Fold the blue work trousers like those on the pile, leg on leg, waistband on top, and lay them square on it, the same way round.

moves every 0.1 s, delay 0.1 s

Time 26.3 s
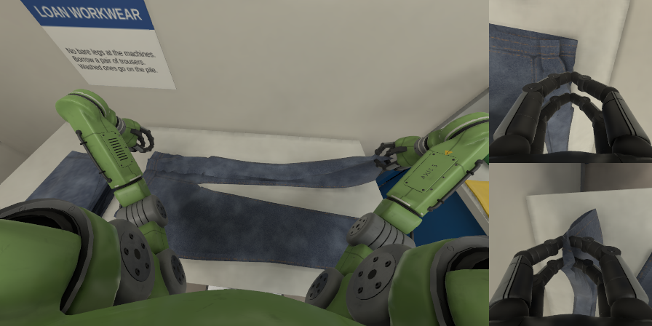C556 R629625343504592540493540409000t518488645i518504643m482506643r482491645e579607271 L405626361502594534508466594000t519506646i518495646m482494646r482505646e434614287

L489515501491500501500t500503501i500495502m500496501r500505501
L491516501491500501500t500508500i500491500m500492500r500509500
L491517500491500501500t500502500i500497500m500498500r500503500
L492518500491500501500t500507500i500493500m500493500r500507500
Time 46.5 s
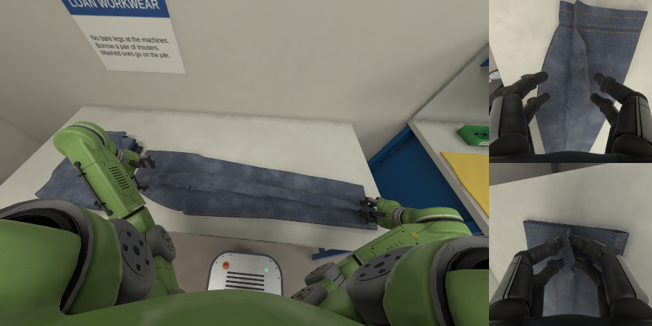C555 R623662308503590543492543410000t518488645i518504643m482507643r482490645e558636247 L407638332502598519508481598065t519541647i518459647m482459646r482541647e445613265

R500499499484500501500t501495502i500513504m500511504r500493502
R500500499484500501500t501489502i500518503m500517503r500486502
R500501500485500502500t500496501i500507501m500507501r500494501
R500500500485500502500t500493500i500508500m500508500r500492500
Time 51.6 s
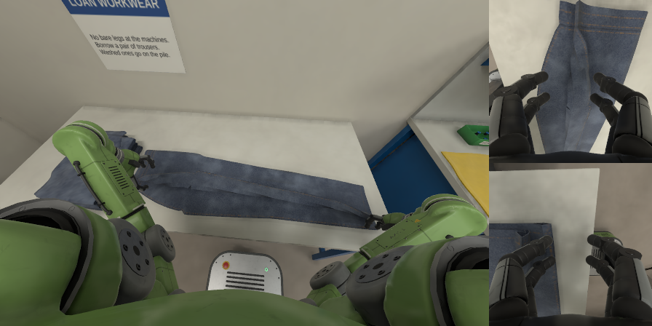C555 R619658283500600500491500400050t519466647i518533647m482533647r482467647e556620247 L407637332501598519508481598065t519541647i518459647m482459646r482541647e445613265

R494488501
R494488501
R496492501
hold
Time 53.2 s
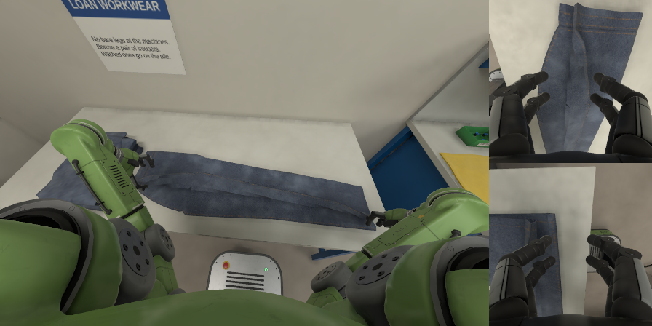C555 R616652284500600500491500400050t519466647i518533647m482533647r482467647e555616246 L407636332501598519508481598065t519541647i518459647m482459646r482541647e445612266

R500475499e500475500 L500475499e500477500
R500477499e500477500 L500476499e500477500
R500477499e500476500 L500476499e500477500
R500476499e500476500 L500476499e500477500
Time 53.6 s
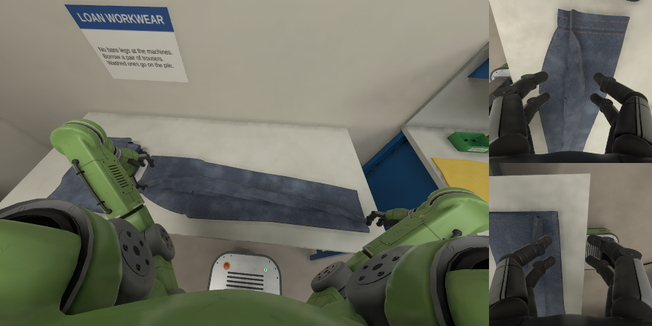C555 R616651284500600500491500400050t519466647i518533647m482533647r482467647e555615246 L407636332501598519507481598065t519541647i518459647m482459646r482541647e445611266

R500477499e500477500 L500477499e500477500
R500481500e500481500 L500481499e500479500
R500487499e500487500 L500487499e500485500
hold
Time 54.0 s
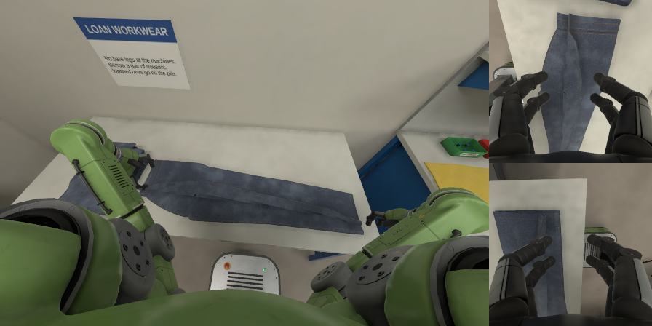C555 R617652284500600500491500400050t519466647i518533647m482533647r482467647e555616246 L407636332502598519508481598065t519541647i518459647m482459646r482541647e445613266

R500499499
hold
hold
hold
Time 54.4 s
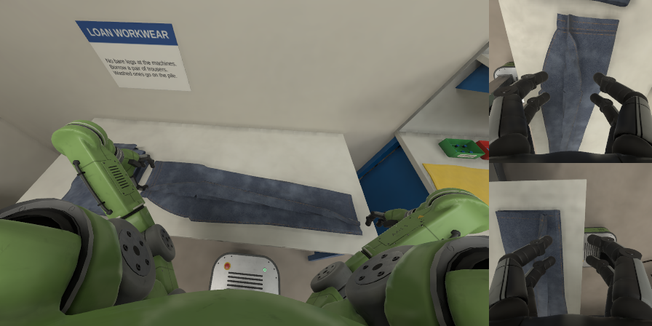C555 R617652284500600500491500400050t519466647i518533647m482533647r482467647e555617246 L407636332501598519508481598065t519541647i518459647m482459646r482541647e445613266

R501502510 L507506503498500500500i500501500m500501500r500499500
R501506521 L515513507496500500500t500498500i500502500m500502500r500498500
R501510535 L524521512494501501500t500495499i500507499m500507499r500493499
R499513544e516508517 L530526515493501501500t500498500i500502500m500502500r500498500e503505504
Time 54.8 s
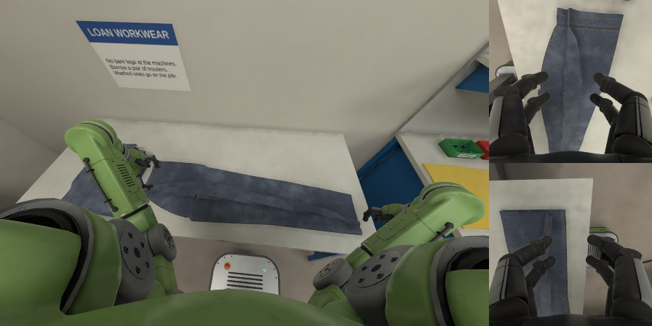C555 R617654290500600500491500400050t519466647i518533647m482533647r482467647e558618248 L411640334501599515508485599064t519540647i518460647m482460646r482540647e446614267

R497513547e515504519 L532528516492500501500t500496500i500506500m500506500r500494500
R495513544e512503518 L530527515492500501500t500489499i500514498m500514498r500486498e503503505
R492512538e508502515 L527525513492500500500t500498500i500503500m500502500r500497500
R490511532e505503513 L524522511493500500500t500493499i500508499m500509499r500491499e501499508
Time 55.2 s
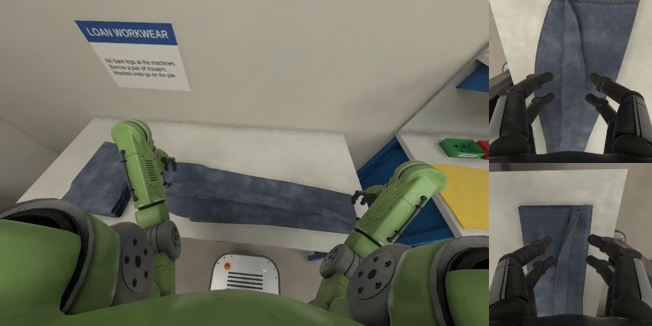C556 R615660308500600499491499400050t519466647i518533647m482533647r482467647e563620255 L424652340500600503509497600045t519531646i518470646m482470645r482530646e448616269

R488511523 L520520510494500500500t500504501i500494501m500494501r500506501
R487511516500500500500 L517518509495501500500
R484510512499500500500 L515517507496501500500
R480510510497500500500 L515516506497500500500t500501500m500498500
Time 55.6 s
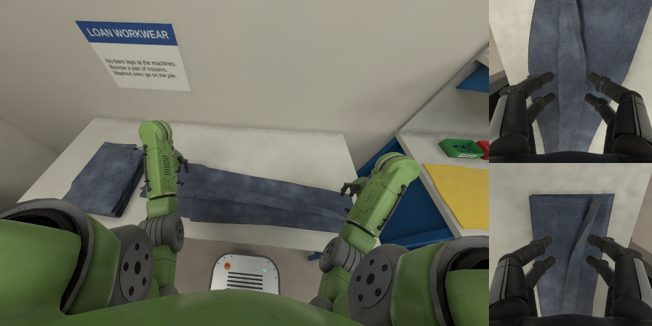C555 R610665318500600498491498400050t519466647i518533647m482533647r482467647e565622260 L432660344499600493509507599050t519534647i518467646m482467646r482533646e449616275

R476509509497500500500 L514516506497500500500r500501500
R473510509497500501500 L513515506497500500500
R469510509497500501500 L513515506497500500500
R466509509496500500500 L512514506498500500500
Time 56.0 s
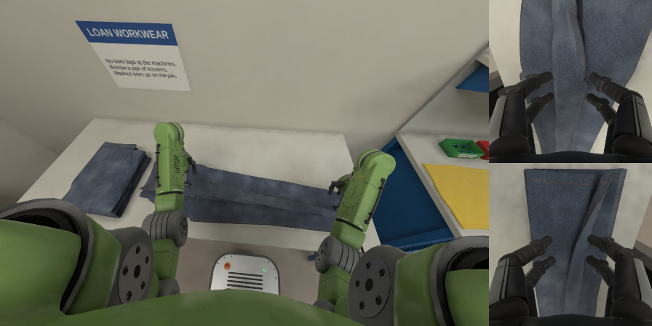C555 R600669322499600493492493401050t519466647i518533647m482533647r482467647e563623261 L438667347499599488509512599052t519534647i518466646m482466646r482534646e450618279

R462509509496500500500 L511513506498500500500
R459509508496500501500 L510513505497500500500
R457508508497500501500e492498503 L510512504497500500500
R454508508497500501500e491497503 L509511503497500500500t500499500i500501500r500499500
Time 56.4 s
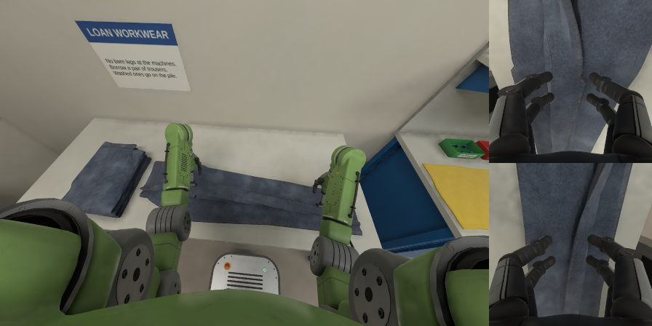C556 R584673326500599487491487401050t519466647i518533647m482533647r482467647e559625262 L443673349499599483509517598052t519534647i518466646m482466646r482534646e451620283

R451508507497500501500 L507509503497500500500
R448508506496500501500e491500507 L506508502497500500500
R446507506496500501500e490498509 L505507502498500501500
R445507506497500502500e490498511 L504506501498500501500
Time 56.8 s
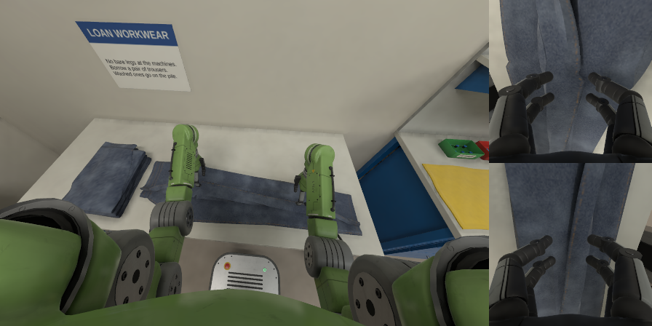C556 R563677329499598482492482402050t519466647i518533647m482533647r482467647e555625263 L446678351498598478509522597051t519533647i518467646m482466646r482534647e452621287

R453506504497500502500e491499510 L502504500498500500500
R466503503e493498509 L501502500
R482501501 L500500499499500500500
L500499499
